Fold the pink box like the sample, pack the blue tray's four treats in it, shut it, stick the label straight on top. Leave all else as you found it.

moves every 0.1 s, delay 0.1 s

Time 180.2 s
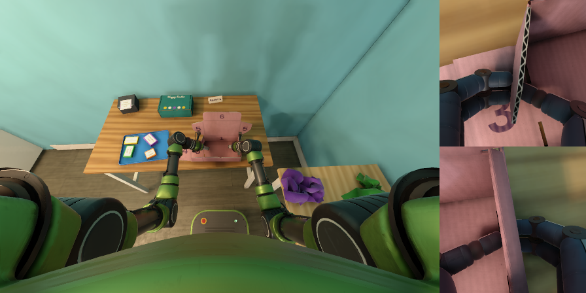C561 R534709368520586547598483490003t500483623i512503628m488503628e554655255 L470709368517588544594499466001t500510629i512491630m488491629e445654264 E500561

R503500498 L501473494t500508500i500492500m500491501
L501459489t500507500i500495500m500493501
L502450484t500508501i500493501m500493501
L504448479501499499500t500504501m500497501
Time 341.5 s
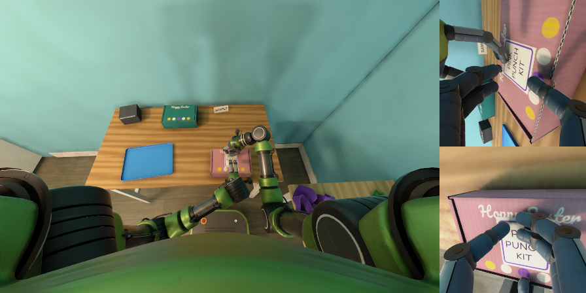C561 R514687346471595505596529504007t500488646i512512647m488511647e554654260 L516683322500550587500587450035t500527646i512475647m488475647e440655245 E500561

Ri500507502 L500506474519500500500t500496500i500503500m500503500
L500511473520500500500t500497500i500502500m500502500
R501506499499501498500 L500520481515500500500t500497500i500502500m500503500
R502504498498503496500t500497500i500509502m500521504 L501527492t500499500i500501500m500501500
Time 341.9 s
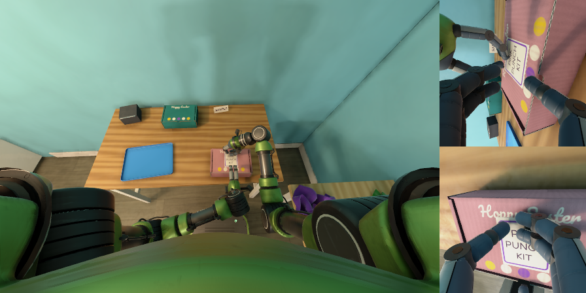C561 R514687347471595505596529504007t500488646i512512647m488511647e554654260 L516685315499533595500595467028t500523645i512477646m488478646e434654244 E500561

R502504497498503493500i500510502m500522504 L500526502t500496499i500503499m500503499
R503505494498502490500t500497500i500511502m500523504 L500520507t500501500i500501500m500500501
R503505493499501488500t500496500i500512502m500524504 L500512506
R503506491499500488500i500512501m500524503 Lm500499501
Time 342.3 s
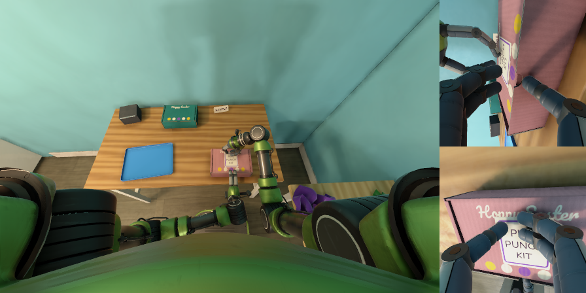C561 R514687346478597504598522501014t500485646i512515647m488516647e553654260 L516692315499528596500596472023t500519644i512479646m488479647e434654244 E500561

R503507491499500488500t500495500i500513501m500524502 Lt500504502
R504507492499500488500m500523502 Lt500504502
R504507492499501488500t500495500i500511500m500522501 L500501503501500500500t500505502
R504507491499501488500
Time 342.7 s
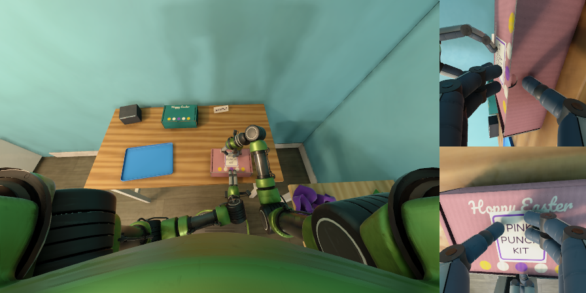C561 R515687344491600503600509501027t500480646i512524647m488525647e552654260 L516693315500528596500596472025t500520645i512479646m488478647e434654244 E500561

R503507486 Lt500505502
R502506480i500504501m500511502
R502506475i500501501m500506502
R501506473t500503499i500501500m500506500
